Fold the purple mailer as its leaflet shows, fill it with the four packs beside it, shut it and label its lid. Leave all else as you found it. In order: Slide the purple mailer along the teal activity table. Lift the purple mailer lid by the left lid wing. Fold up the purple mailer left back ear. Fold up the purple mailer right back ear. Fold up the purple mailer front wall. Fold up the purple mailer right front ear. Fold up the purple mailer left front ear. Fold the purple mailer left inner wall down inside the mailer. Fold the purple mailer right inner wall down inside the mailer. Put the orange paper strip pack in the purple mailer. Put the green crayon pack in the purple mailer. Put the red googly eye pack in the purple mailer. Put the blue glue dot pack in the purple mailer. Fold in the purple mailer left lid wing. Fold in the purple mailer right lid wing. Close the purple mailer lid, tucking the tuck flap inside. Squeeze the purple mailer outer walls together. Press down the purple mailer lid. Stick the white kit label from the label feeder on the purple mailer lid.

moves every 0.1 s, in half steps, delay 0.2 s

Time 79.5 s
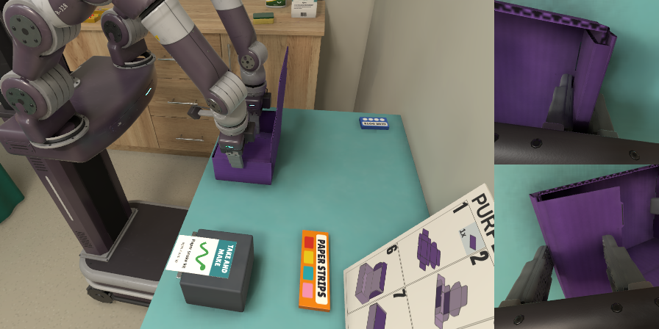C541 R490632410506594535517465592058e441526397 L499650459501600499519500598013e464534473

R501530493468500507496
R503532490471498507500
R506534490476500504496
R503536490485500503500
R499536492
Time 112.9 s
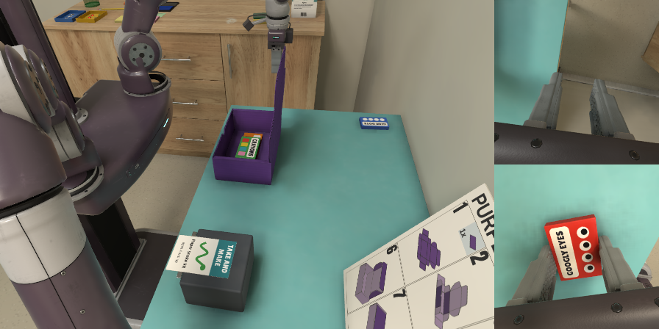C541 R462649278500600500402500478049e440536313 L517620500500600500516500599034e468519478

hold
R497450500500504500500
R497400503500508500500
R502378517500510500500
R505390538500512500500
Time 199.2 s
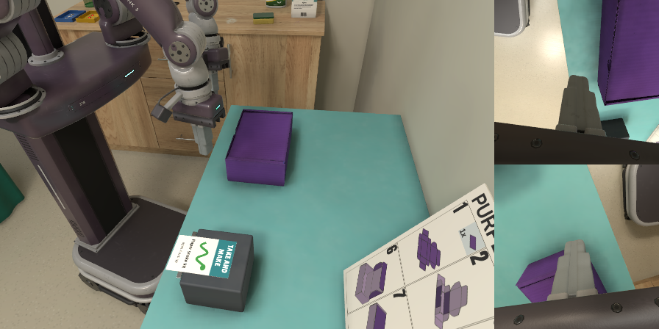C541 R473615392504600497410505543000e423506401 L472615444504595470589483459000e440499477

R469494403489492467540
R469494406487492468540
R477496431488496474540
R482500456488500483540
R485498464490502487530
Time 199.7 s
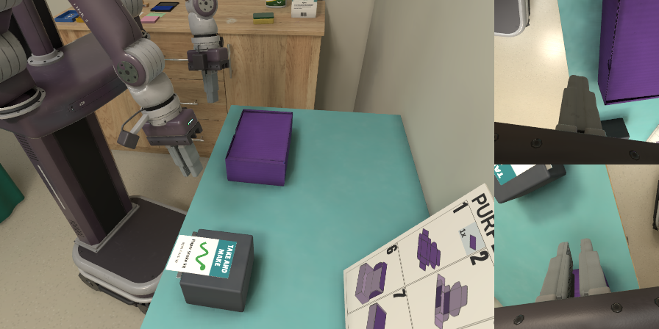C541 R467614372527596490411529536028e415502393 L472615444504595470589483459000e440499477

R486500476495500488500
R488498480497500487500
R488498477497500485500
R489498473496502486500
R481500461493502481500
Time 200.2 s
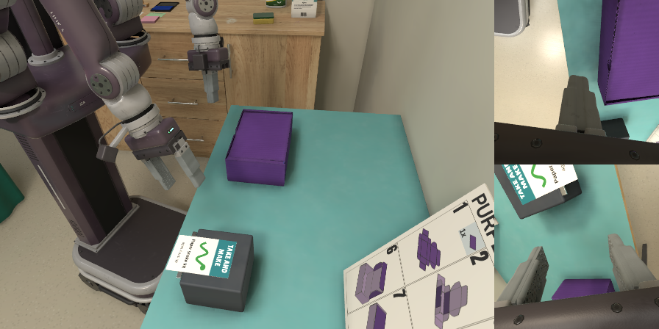C541 R464614365539591484416542534070e412501389 L472615444504595470589483459000e440499477

R466502438486504467500
R454506417482500456500
R447510414483488452500
R444512417486474454500
R442514420488468456500
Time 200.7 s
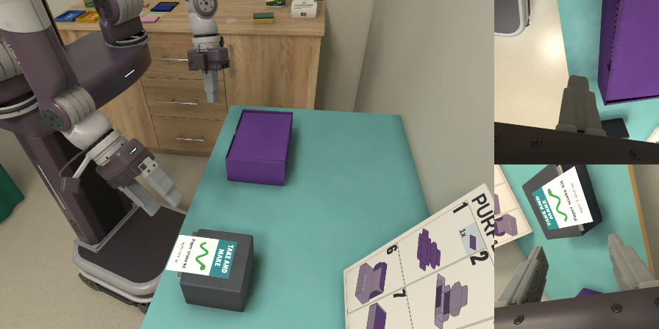C541 R457616350562575476431566528070e408504378 L472615444504595469589483459000e440499477

R449512436490472465500
R469508469494484482500
R491500492497496495500
R500498503
hold
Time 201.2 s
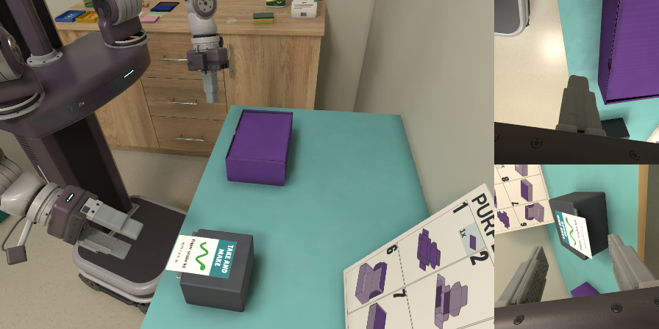C541 R445619334584553486448585509070e393519350 L471615444504595470589483459000e440499477

R502508504499500489460
R508526512496500468500
R515540520493500452500
R522546521491500448500
R533540517491500458500
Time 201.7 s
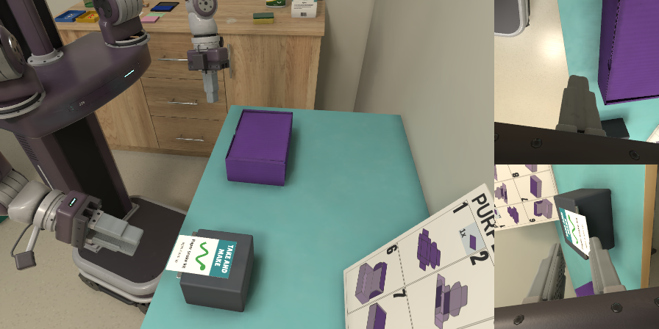C541 R447623336590540485460592507030e394527346 L472615444504595470589483459000e440499477

R550528508495500478500
R558516502
R551508498
R534502497
hold
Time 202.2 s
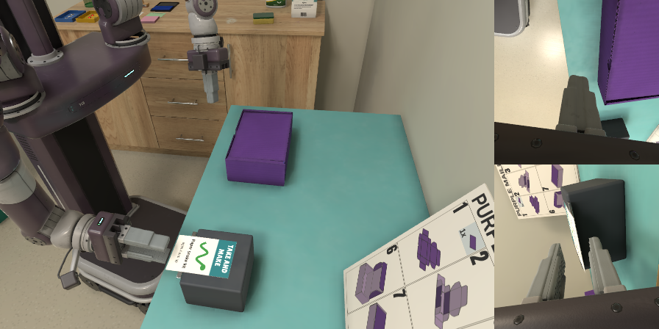C541 R459631338597517485483599503030e403552342 L472615444504595470589483459000e440499477

R503498503500500500470
hold
hold
hold
R499502502
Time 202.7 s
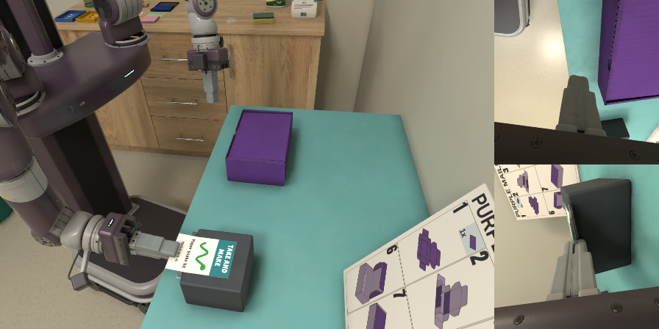C541 R462631338597517484483599503000e406553344 L472615444504595470589483459000e440499477

hold
hold
R492476504
R482452509
R472440515
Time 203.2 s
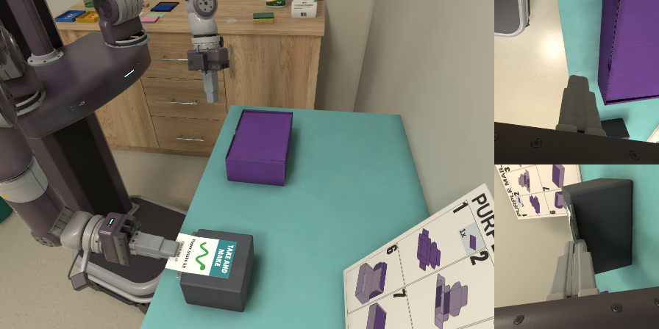C541 R462631338597517484484599502000e406553344 L472615444504595470589483459000e440499477

R469442521
R468444523
R469448521e479454500 Le500500500
R480466515
hold
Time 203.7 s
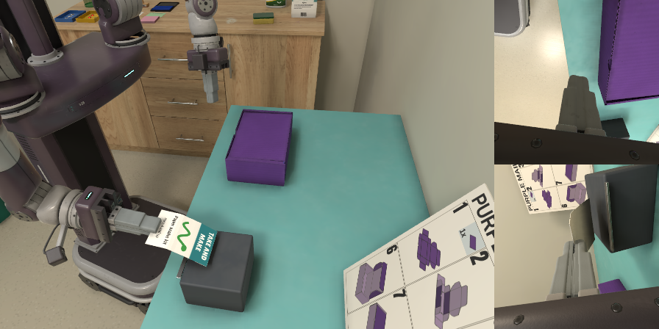C541 R455617342597518484483598503000e401539345 L472615444504595470589483459000e440499477

hold
hold
R525496539 L541502501490496499500
R549496575 L582504498480490499500
R564498595499502502500 L605506502476488498500
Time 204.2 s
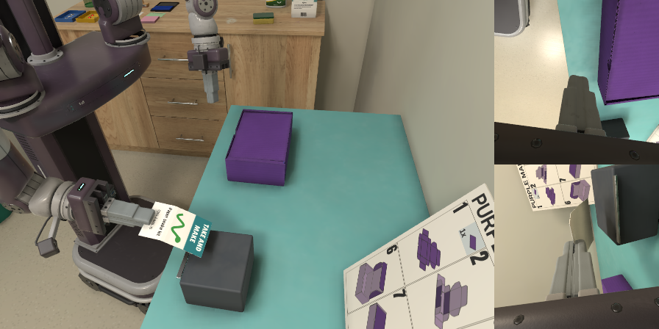C541 R454614343597517484483598503000e399536345 L472615444504595469589483459000e440499477

R564498598 L605504502476488498500
R561496595 L604502501476488498500
R558496593 L601502498476486498500
R558496593 L602504497474486497500
R561498593498502499500 L598504498477488496500
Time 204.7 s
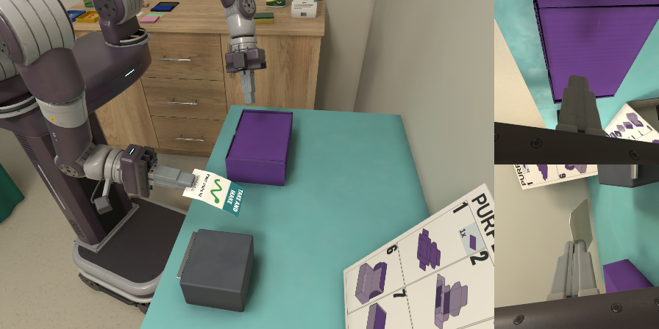C541 R470613367597518483482598503000e423536365 L499617444508587451593476473000e454509482

R560498594 L562500500485492496500
R555498596 L523498501
R546498598
R539500600 L497496500
R532504602
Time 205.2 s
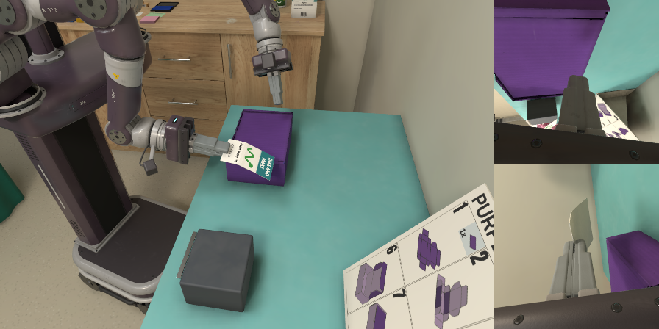C541 R486613392597517483483599503000e438536398 L515618443513579441594471482000e464518485

R527506606
R521506609
R518504601
R507504563
hold
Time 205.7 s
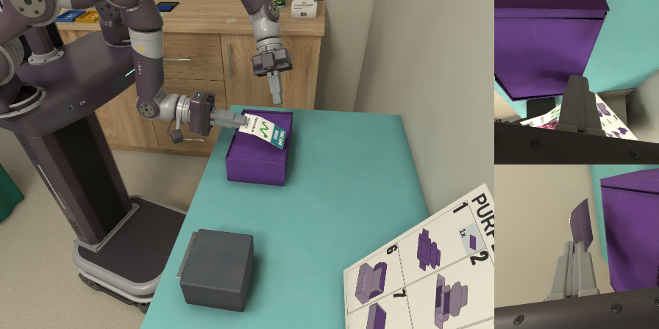C541 R494615420597517482484599503000e437536428 L515618443514579441594471483000e464518485

hold
R498498496
hold
hold
R498496499
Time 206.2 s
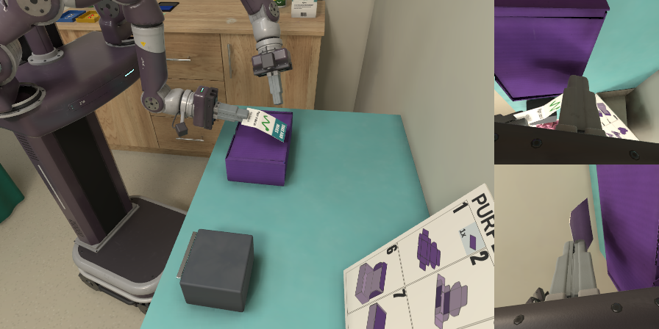C541 R495615426597517482483599503000e435537435 L515618443514579441594471483000e464518485

R498496496
hold
hold
hold
R497520503 L494502492
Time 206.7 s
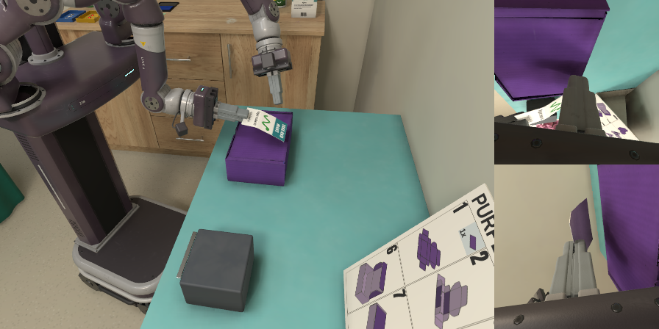C541 R495615425597517482483599503000e435537434 L515618443514579441594471483000e464518485

R495540506 L492508485
R491544505 L493510481
R487536503 L494510482
R485528503 L491510482
R485520503 L490508484
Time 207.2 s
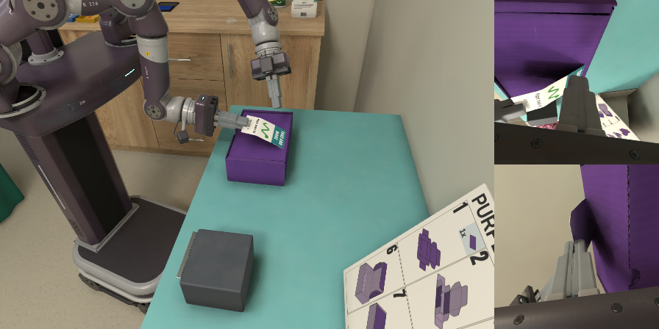C541 R494622427597517482483599503000e436543436 L514620440514579441594471483000e464519483

R489512501 L493504489
hold
hold
R498498499
L497498497
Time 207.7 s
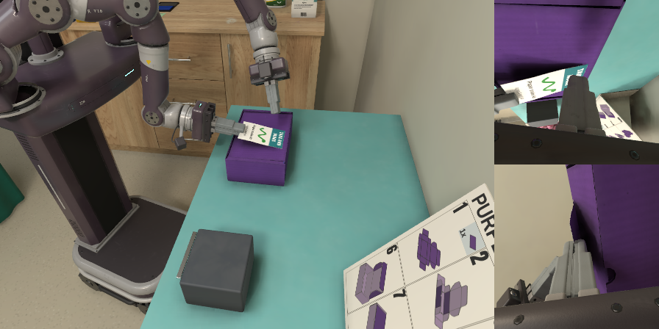C541 R492627427597517482483599503000e437548438 L513622438514579441594471483000e464520481

L495502478
R496500499 L493504458
R493500499 L494506448
L493510450
L494524466
L496536483
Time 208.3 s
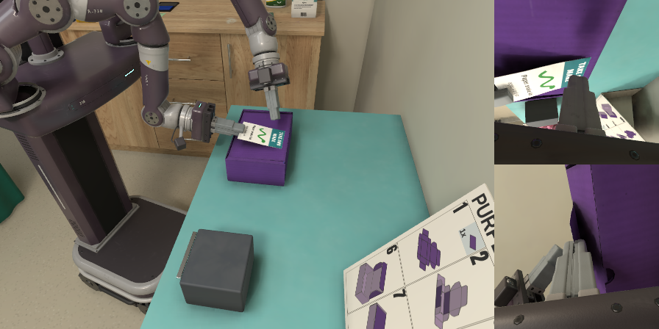C541 R492627427597517483483599503000e437548438 L512623431514579441594471482000e464522477

L498534493
L497526497
hold
L497510500500500500500
hold
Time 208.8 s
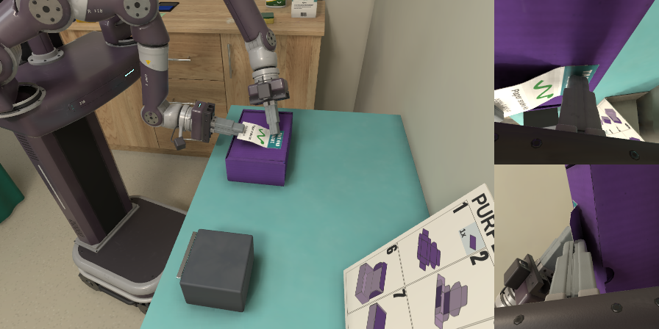C541 R492627427597517482483599503000e437548438 L512630426514579441594471482000e465528474

hold
R496498499500500500514
R496498499500500500511
hold
hold
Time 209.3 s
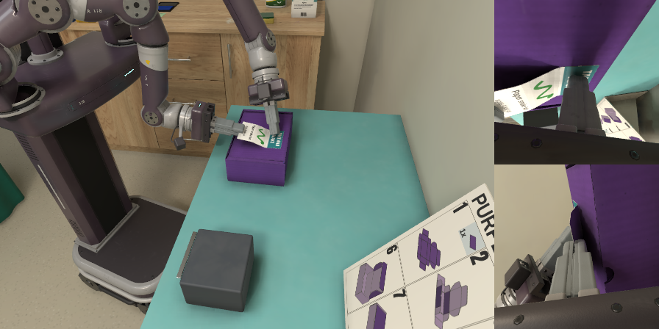C541 R492627427597517482483598503002e437548438 L512630426514579440594470483000e466528474

R497498500
R485498503
R473498504
R468496504
R476488504500500500489
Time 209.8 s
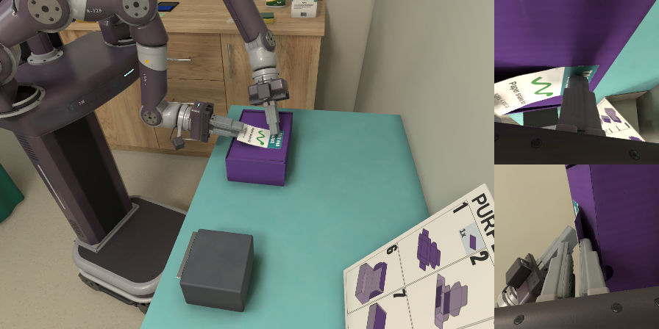C541 R490627427597517482483598503011e436548439 L512630426514579440594470483000e466528474

R495476491501502511500
R519468480505502522500
R540478476504500524500
R554494482503500518500
R558504486503500515500
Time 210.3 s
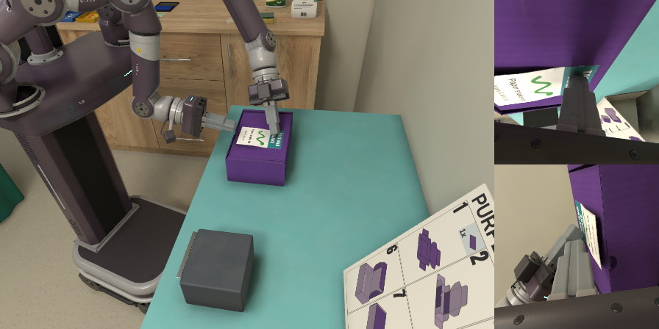C541 R487623426595525482475597505000e434540438 L512630426514579440594470483000e466528474

R557510488504500514500
R546520492503500513500
R534530494502500510500
R517532496
R504528498
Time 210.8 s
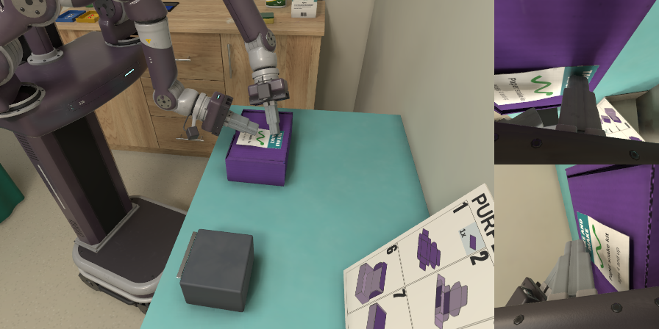C541 R502624423591538483462592507000e437535429 L512630426514579440594470483000e466528474

R497516500
hold
hold
hold
R497506500
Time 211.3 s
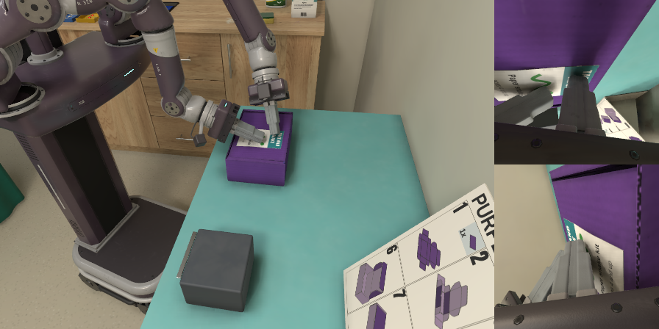C541 R504630422590540483461592508000e439539428 L512630426514579440594470483000e466528474

R497510500
hold
hold
L500496500
L504486498
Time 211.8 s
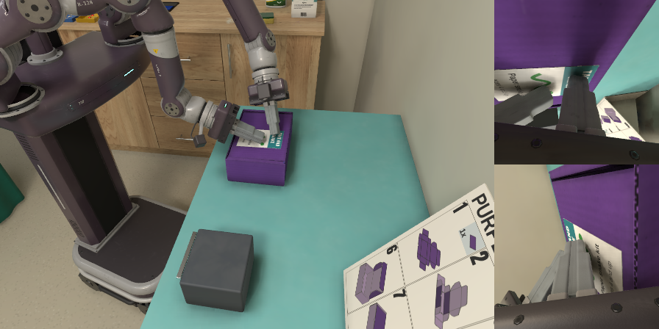C541 R504630422590539483461592508000e439540428 L512630426514579440594470483000e466528474

L521486494
L532496493
R497506500 L524510496
R497502500 L508518499
R497500500 L500512500
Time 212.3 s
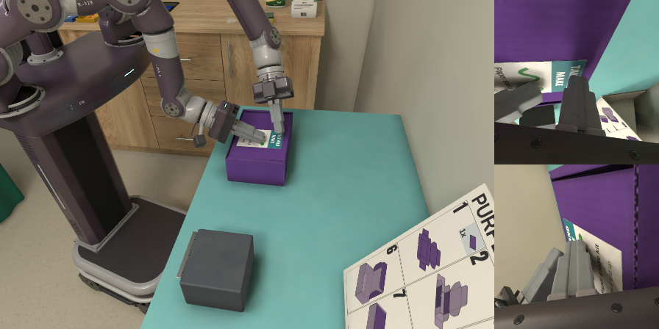C541 R504630422590539483462592508000e439539429 L516628425514579441594471482000e467529474

R494502501
R482502503
R466502506
R457502508
R455502507
